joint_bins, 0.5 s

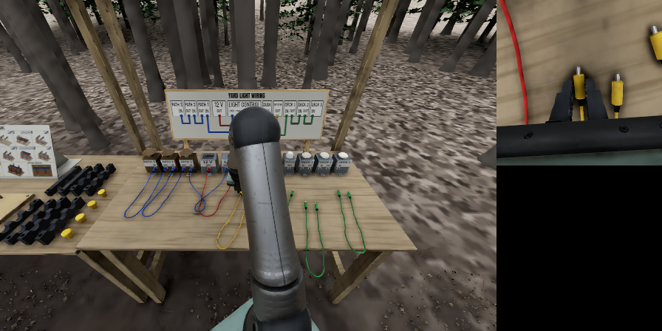R joints 19 32 0 112 -15 24 38, 533 -196 16, 19 -18 -97, -70 -72 0, 15. Torso joints 482. Head -33 39. Camera 5 104 665, 65 -42 -63, -54 -84 0

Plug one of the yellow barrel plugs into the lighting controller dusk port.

131 124 131 126 129 134 124 1 128 128 128
